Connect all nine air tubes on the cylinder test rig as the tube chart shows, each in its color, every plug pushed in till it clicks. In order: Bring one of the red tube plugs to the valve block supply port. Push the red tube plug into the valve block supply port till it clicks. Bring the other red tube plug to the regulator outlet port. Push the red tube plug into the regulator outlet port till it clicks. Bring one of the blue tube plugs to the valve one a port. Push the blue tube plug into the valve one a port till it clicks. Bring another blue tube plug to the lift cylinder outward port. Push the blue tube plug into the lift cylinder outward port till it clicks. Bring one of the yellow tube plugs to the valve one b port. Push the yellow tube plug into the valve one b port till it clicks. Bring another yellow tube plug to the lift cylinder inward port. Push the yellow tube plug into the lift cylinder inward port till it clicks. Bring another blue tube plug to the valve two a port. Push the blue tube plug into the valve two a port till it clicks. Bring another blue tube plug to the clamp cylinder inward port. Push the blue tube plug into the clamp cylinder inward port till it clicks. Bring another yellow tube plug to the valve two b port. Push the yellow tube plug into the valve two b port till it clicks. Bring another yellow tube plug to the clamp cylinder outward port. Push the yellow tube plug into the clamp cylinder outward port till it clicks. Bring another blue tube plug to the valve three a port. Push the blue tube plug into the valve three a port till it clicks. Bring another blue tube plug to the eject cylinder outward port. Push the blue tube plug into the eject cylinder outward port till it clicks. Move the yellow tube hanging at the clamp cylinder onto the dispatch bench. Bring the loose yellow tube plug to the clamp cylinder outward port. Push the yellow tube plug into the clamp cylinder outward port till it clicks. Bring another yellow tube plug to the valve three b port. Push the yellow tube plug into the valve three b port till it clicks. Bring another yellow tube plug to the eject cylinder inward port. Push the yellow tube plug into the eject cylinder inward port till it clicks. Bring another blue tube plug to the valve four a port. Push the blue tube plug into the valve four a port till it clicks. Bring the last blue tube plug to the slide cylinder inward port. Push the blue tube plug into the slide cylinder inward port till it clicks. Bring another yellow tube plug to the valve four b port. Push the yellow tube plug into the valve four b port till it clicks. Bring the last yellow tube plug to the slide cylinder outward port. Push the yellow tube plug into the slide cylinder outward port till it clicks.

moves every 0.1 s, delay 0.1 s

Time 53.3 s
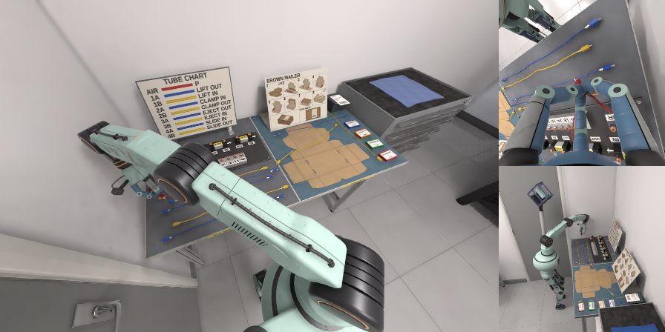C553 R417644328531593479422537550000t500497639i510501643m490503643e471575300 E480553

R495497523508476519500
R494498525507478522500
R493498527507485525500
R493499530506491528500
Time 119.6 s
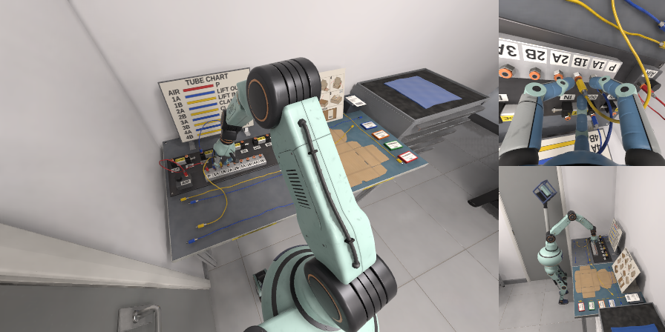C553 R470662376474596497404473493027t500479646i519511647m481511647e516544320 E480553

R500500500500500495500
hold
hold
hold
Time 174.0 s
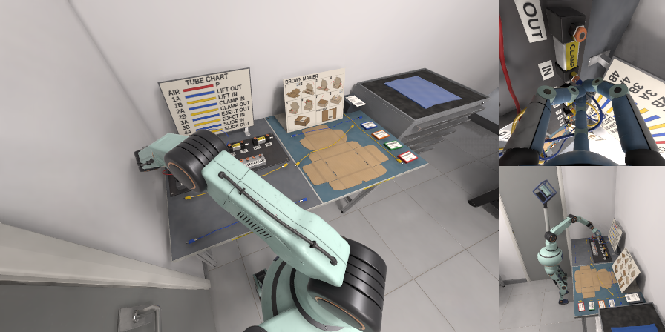C553 R423661390513570571514428568000t500498639i510503644m491504644e476572306 E480553

hold
R501502500t500514490i469485473m531484473
R501501501499500500500t500501498i482493488m517492488
R501500502494500501500t500486505i501503500m498503500
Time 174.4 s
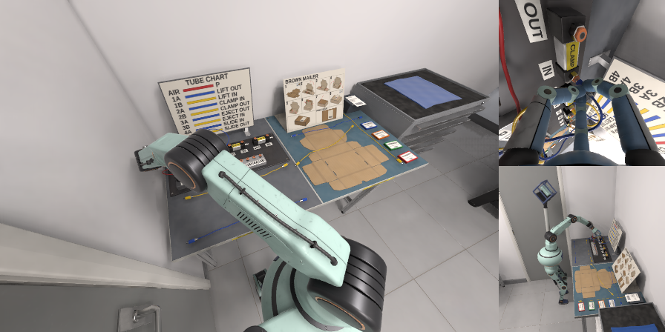C553 R423661390513570570514429569000t500498639i510503644m490504644e476571306 E480553

R502499503488500501500t500481507i508508503m491507503
R502499504485500502500t500484506i509510503m490509503
R501498504485500502500i509509503m490508503
R500498504485500502500i504504501m496503501
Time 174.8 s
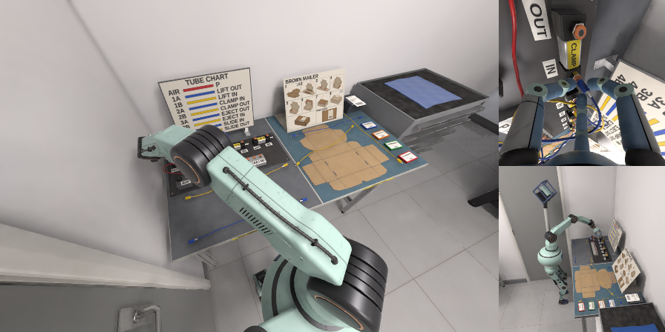C553 R424660390511581558516441579024t500480646i517510646m483510646e478571308 E480553

R500498504485500503500i501500500
R501498504486500503500i499498500m501499500
R501499503487500502500
R500500502492500501500m501499500
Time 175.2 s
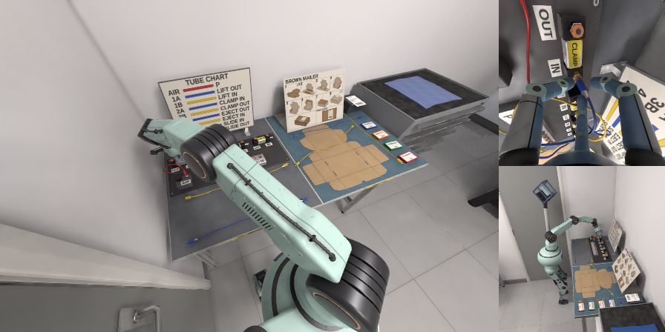C553 R424660391508592539518460590028t500479647i519511647m481512646e481574313 E480553

R499500501496500501500
R500500500
hold
hold
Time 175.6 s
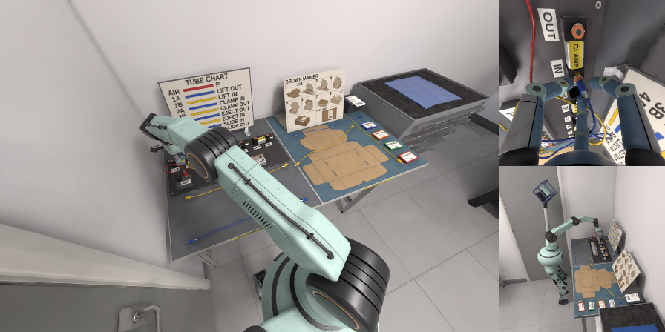C553 R423660392507594534518466592027t500479647i519511647m482511646e481577315 E480553

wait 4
R501499501t500505500i495497500m504498500
R501498502
Rt500505500i495497500m504497500
Rt500505500i495497500m504497500
Rt500505500i495497500m504497500
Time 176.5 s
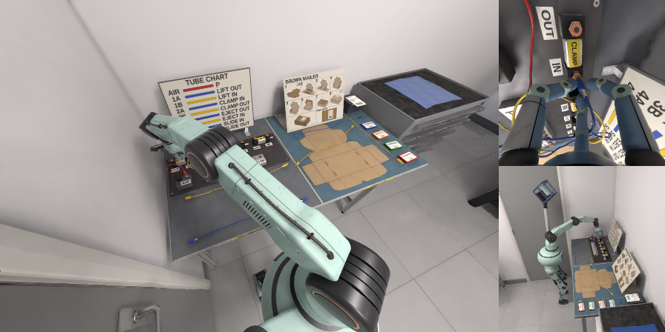C553 R424659392507594534518465592018t500483647i514508647m485509646e482577315 E480553

Rt500505500i495497500m504498500
Rt500500499i499499499m504498500
Rt500502499i497498498m501499499
R500501500t500515492i481489488m517490489
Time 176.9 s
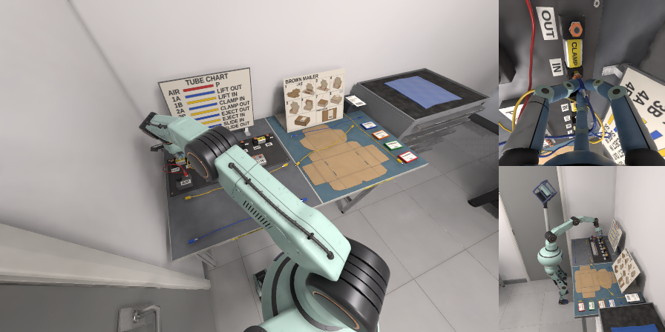C553 R424659392507594534518465592011t500487647i511507648m489507647e482577315 E480553

R499502499t500527484i468481474m530483475
R499504499t500533476i461477461m537479463
R500507500t500528481i466480469m532482471
R500510501t500525483i467480471m531482473
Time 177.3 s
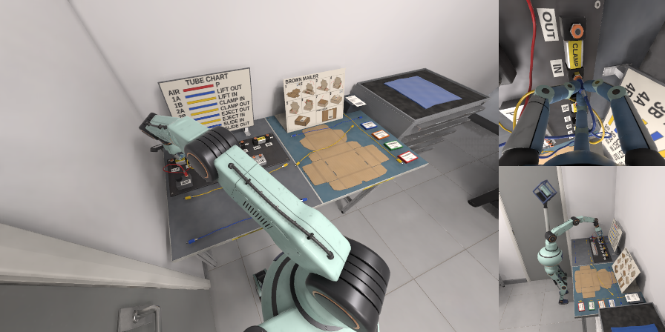C553 R423660392507594534518465592006t500490645i509506646m491506645e481577315 E480553

R501513501t500528481i465478467m533480469
R501515501t500530478i462477461m536478464
R500513501
Ri462477462m536478465
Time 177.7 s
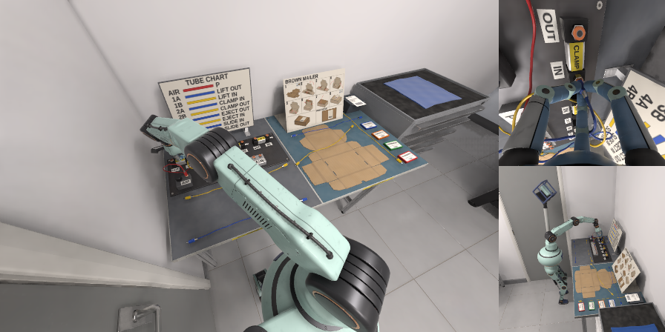C553 R423662392506594534518465592005t500491645i509507646m491506645e481578316 E480553

Rt500529479m536478465
R501507502
R501503502
R501500502
